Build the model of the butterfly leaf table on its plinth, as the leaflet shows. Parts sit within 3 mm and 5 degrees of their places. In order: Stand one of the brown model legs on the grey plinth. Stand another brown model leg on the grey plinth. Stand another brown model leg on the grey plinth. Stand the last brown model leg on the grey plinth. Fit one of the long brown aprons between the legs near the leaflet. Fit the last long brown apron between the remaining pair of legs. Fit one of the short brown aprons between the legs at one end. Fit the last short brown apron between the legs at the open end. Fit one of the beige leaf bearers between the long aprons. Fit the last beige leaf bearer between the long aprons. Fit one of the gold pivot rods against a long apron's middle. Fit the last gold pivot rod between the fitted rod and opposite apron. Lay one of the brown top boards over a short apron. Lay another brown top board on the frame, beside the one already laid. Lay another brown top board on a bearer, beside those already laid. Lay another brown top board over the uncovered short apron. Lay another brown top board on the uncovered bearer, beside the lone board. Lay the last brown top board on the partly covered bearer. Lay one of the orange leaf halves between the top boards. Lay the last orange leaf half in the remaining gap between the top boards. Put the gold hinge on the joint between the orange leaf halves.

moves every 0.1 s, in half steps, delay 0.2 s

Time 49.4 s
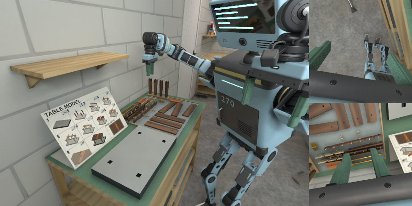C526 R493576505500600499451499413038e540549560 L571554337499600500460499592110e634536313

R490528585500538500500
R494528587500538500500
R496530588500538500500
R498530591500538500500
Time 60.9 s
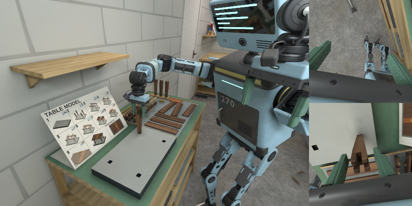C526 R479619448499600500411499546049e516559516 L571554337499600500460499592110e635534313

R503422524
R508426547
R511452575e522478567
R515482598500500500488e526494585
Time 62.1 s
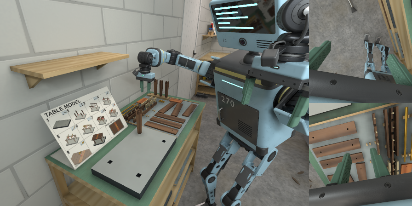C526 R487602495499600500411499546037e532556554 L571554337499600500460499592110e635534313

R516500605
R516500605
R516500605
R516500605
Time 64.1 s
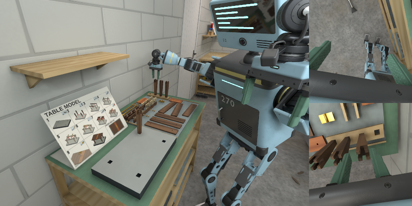C526 R504612605499600499411500546037e575577584 L571554337499600500460499592110e635535313

hold
hold
R498514499
R496528498e501508498
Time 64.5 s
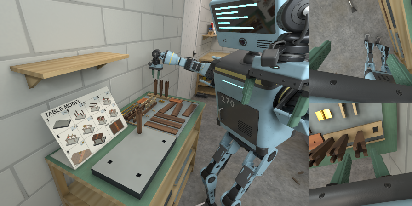C526 R504612607499600500411499546037e575576584 L571554337499600500460499592110e635535313

R498536499e503514499
R498536499
R500534500
R501528498
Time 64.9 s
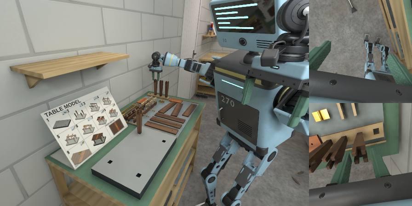C526 R503618606499600500411499546037e576578584 L571554337499600500460499592110e635535313

R501516498
hold
hold
R502500501498500499478
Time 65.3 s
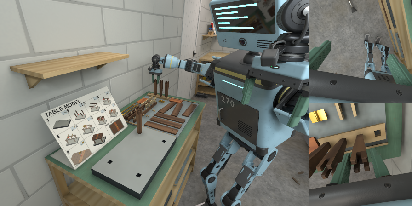C526 R503623606499600500411499546037e577579584 L571554337499600500460499592110e635535313

hold
hold
hold
hold
hold
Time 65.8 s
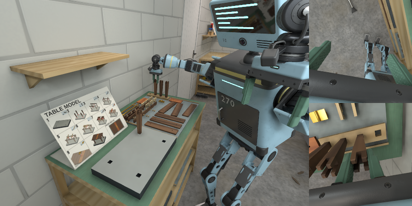C526 R504623606500600499411500546025e577579584 L571554337499600500460499592110e635535313

R500484500
R498468499
R498450499
R500440491
R499446459
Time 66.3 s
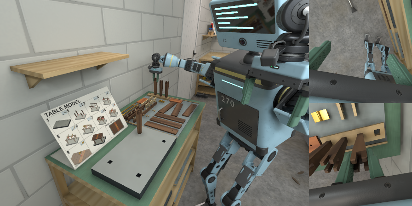C526 R504619606500600499411500546025e576578584 L571554337499600500460499592110e635535313

R496462424
R496480403
R497494395e507490504 Le500500500
R497502393
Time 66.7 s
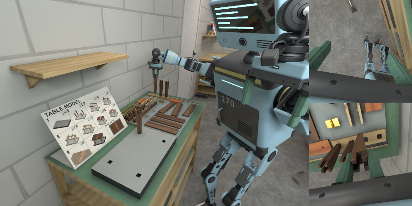C526 R503608595499600500411499546025e576577584 L571554337499600500460499592110e635535313

R497502393
R495502392
R495502392
R497502393
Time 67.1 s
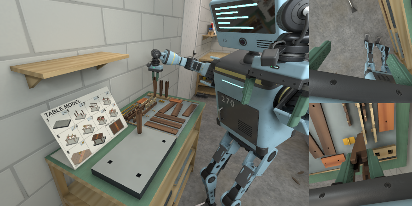C526 R502608569499600500411499546025e575574584 L571554337499600500460500592110e635535313

R498500394
R501500393
R501500393500500500500
R503500394
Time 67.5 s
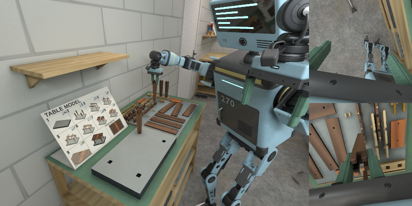C526 R502608549499600500411499546025e570572582 L571554337499600500460500592110e635535313

R505500394
R507500394
R507500394
R509502395e437478461
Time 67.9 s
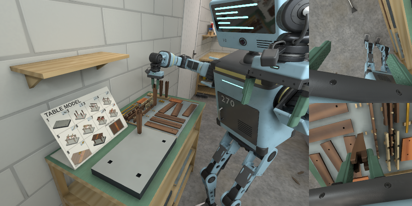C526 R503608526499600500411499546025e559569578 L571554337499600500460500592110e635535313

R511502395e440474456
R513498396e439474448
R515500396e438476441
R515500396
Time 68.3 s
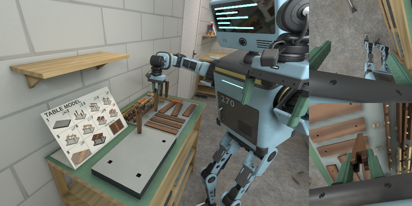C526 R505608500499600500411499546025e543563566 L571554337499600500460500592110e635535313

R514500395
R514500395
R515500396
R515500396e453478413
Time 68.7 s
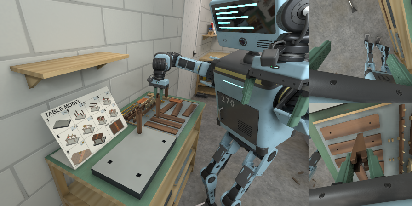C526 R508609477500600500411500546025e529559550 L571554337499600500460500592110e635535313

R514502395e458476407
R514500395
R515500396
R515500396
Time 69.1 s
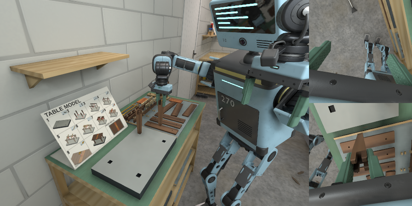C526 R511609454500600500411500546025e520555530 L571554337499600500460500592110e635535313

R515502400
R512510421
R507516447
R504516475
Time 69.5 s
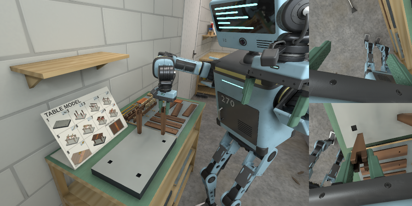C526 R514609435500600500411500546025e516554514 L571554337499600500460500592110e635535313

R501514494
R500510500
R499508502
hold
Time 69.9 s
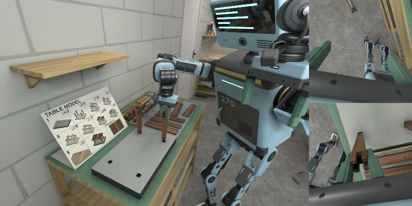C526 R515613430500600500411500546025e515556507 L571554337499600500460499592110e635535313

R500502500
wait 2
R500500500
R500504500
R500508500
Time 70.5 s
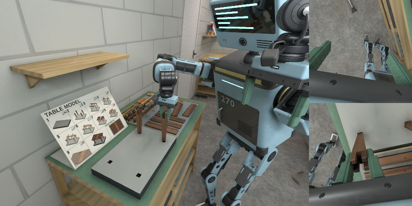C526 R515613430500600500411500546025e515556507 L571554337499600500460499592110e635535313

R500510500
R500510500
R500510500
R500512500
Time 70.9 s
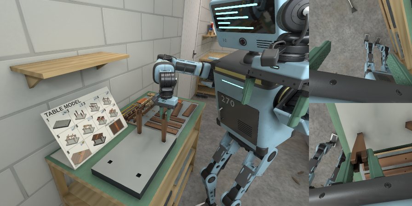C526 R515615430500600500411500546025e515557507 L571554337499600500460499592110e635535313

R500512500
R500510500
R500510500e500498500
R500510500e500498500
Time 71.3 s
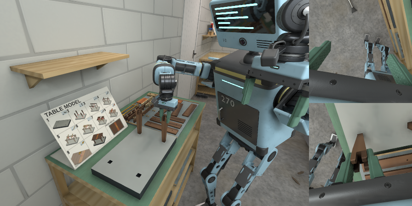C526 R515618430500600500411500546025e515559507 L571554337499600500460499592110e635535313

R500506500e500500500
hold
hold
R500502500500500500525
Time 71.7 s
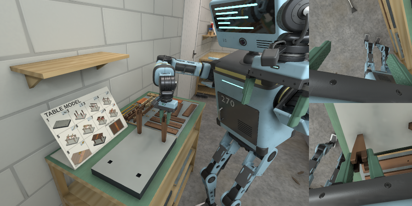C526 R515619430500600500411500546025e515559506 L571554337499600500460499592110e635535313

hold
hold
hold
hold
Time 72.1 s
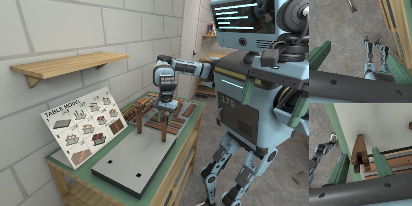C526 R515619430500600500411500546050e515559506 L571554337499600500460499592110e635535313

R500484500
R500462500
R501440512
R503426529
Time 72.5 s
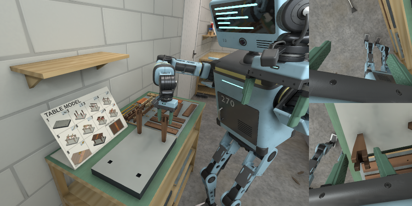C526 R515615430499600499411500546050e515557507 L571554337499600500460499592110e635535313

R507434553
R509458579
R510476595
R512482600e526496594
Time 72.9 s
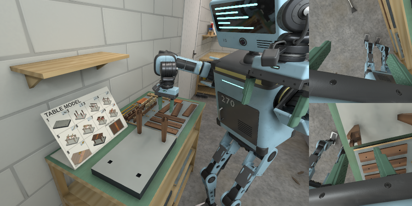C526 R517603441499600499411500546050e517552518 L571554337499600500460499592110e635535313

R512486599e532498595
R512486599
R512486599
R512486596
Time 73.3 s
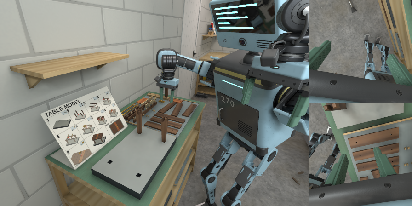C526 R519599459499600499411500546050e522552534 L571554337499600500460499592110e635535313

R510486581
R507490562
R504494536
R502498514
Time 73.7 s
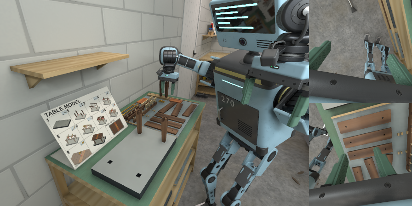C526 R521597479499600499411500546050e532555552 L571554337499600500460499592110e635535313

hold
hold
hold
B503502500
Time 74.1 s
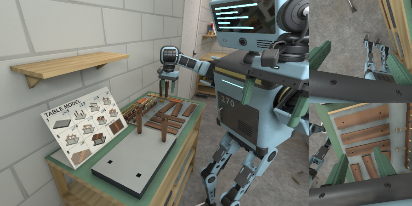C526 R521596482499600500411500546050e534556556 L571554337499600500460499592110e635535313

B510508500
B519515501
B528522502
B535528502
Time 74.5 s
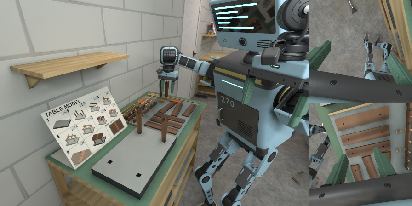C526 R519596478499600499411500546050e532556552 L569554334499600500460500592110e632535309

B539532502
B540532502
B539531502
B535528502
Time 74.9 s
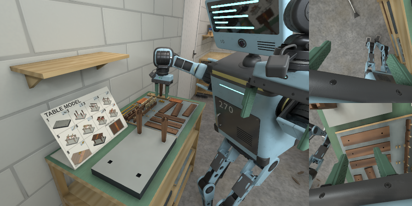C526 R509596458500600500411500545050e521556533 L559554313499600500459499591110e623535290

B530524501
B522518501
B513510501
hold
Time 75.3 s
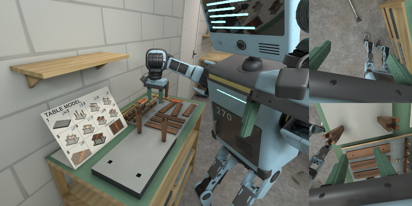C526 R501596443500600500411500545050e514556520 L552554299500600501459499591110e617535278

hold
hold
hold
hold
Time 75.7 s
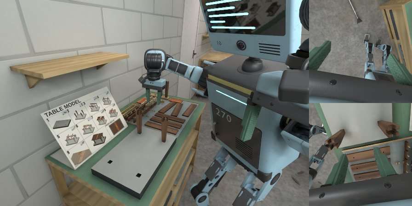C526 R500596442500600500411500545050e512556516 L552554298499600500459499591110e615535274

hold
hold
hold
R502502526500500500487
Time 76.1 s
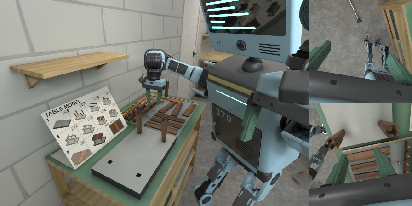C526 R500596441500600500411500545050e512556516 L551554297499600500459499591110e615535274

R506504555
R510506581
R512506600
R512506607
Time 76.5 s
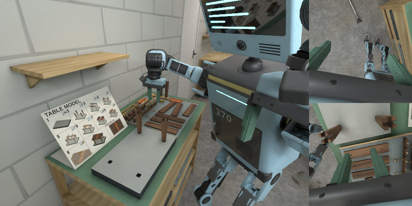C526 R501597449499600500411500545037e516558521 L551554297499600500459499591110e615535274

R512506607
R511508607
R511508607
R511508607
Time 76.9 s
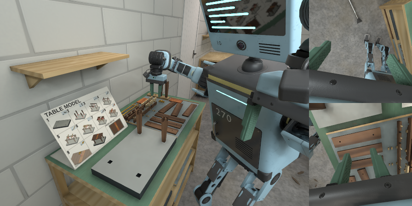C526 R504598475499600499411500545037e539569539 L551554297499600500459499591110e615535274

R512508607
R513508606e590516521
R511506605e590496517
R511506607e590478513
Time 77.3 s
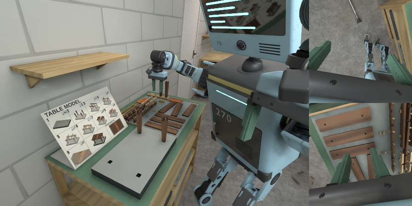C526 R506600498499600499411500545037e560575546 L551554297499600500459499591110e615535274

R511508607e588464507
R512508607e576458501
R512506607e567448496
R511506607500502500500e556444493
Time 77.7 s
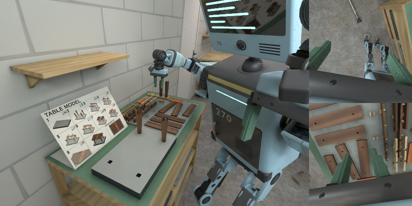C526 R509602522500600500411500545037e578568547 L551554297499600500459499591110e615535274

R511508607e538464492
R511508607e525488495
R511508607e514500498
R512508607e507502499
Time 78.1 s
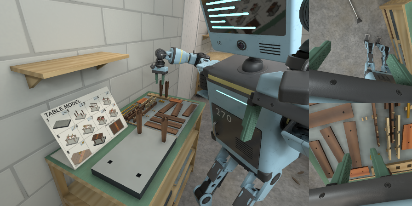C526 R511603542500600499411500545037e586561546 L551554297499600500459499591110e615535274

R511508607e497502501
R511508607e487504503
R509508606e481502502
R509508606502500501500e471502503
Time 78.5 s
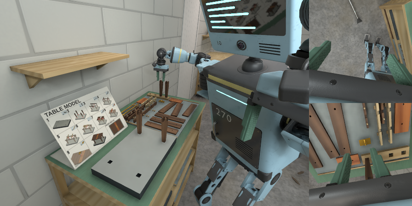C526 R514604566500600499411500546037e588561546 L551554297499600500459499591110e615535274

R510508604e462504503
R510510599e453504503
R507514587e447506502
R504524558
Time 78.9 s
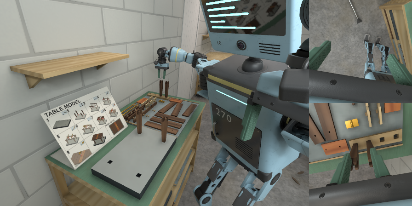C526 R517606589499600499411500546037e582561547 L551554297499600500459499591110e616535274

R499534529
R497526510
hold
hold
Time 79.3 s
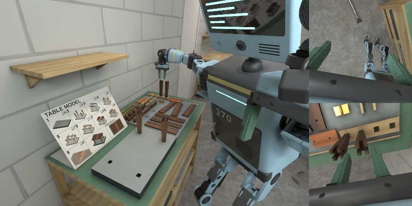C526 R518612600499600500411500545037e574563547 L551554297499600500459499591110e615535274

hold
R496514500
R492528498
R494536499
R496536500
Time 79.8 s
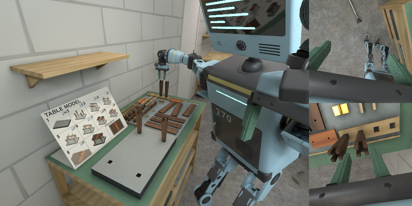C526 R517614600499600500411499546037e573564547 L551554297499600500459499591110e615535274

R500534500
R500530500
R500518500
hold
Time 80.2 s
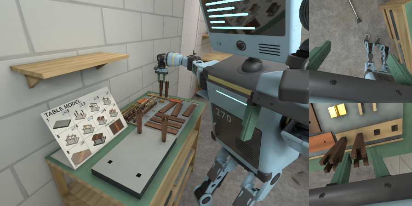C526 R516622600500600500411500546037e573566547 L551554297499600500459499591110e615535274

hold
R501498498500500500478
hold
R500500500
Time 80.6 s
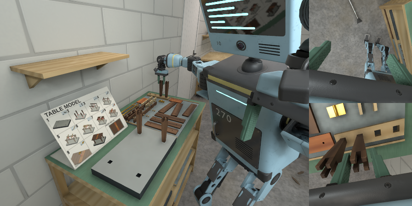C526 R516623600499600500411499546037e573566547 L551554297499600500459499591110e615535274

hold
hold
hold
R500486500
R500468500
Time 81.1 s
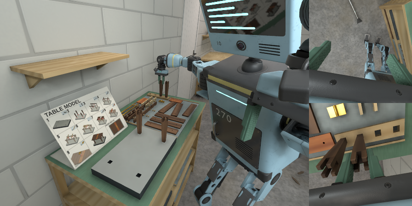C526 R516623600499600500411500546025e573566547 L551554297499600500459499591110e615535274

R501450498e500490500
R498438490e505486498
R494446459e525484499
R492462424e546486499
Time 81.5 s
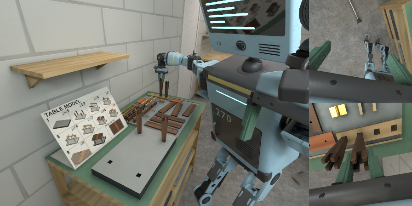C526 R516617600499600500411499545025e573565547 L551554297499600500459499591110e615535274

R489482402e551494497
R489494393e544498498
R487500390e533500497
R486502392e524500497
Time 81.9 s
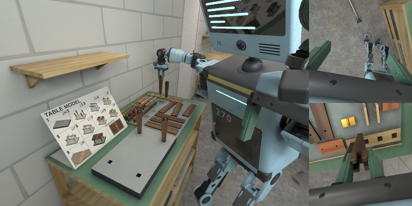C526 R515608586499600501411499546025e581562547 L551554297500600500459500591110e615535274

R486502392e514502498
R487500390e509504500
R487502390
R486502392
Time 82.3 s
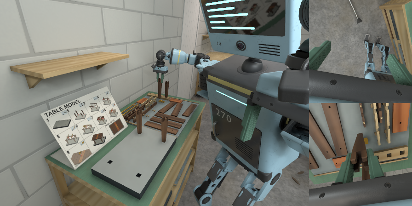C526 R511608559499600501411499545025e587562546 L551554297499600500459499591110e615535274

R486502392
R487502390e471506503
R487502390
R488500393
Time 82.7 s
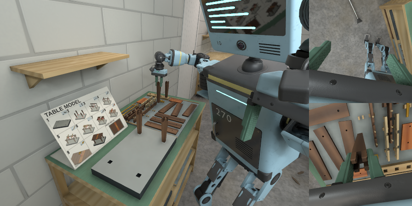C526 R509608536499600501411499546025e584562547 L551554297499600500459500591110e615535274

R488500393
R486502392e435508500
R486502392e423512497
R488500393e416514493
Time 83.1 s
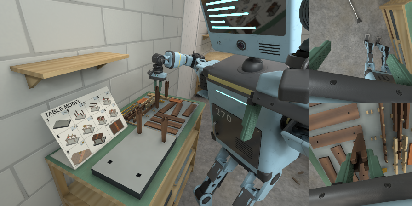C526 R506608515499600500411499546025e576561547 L551554297499600500459500591110e615535274

R488500393
R487500394
R487502394
R488500393
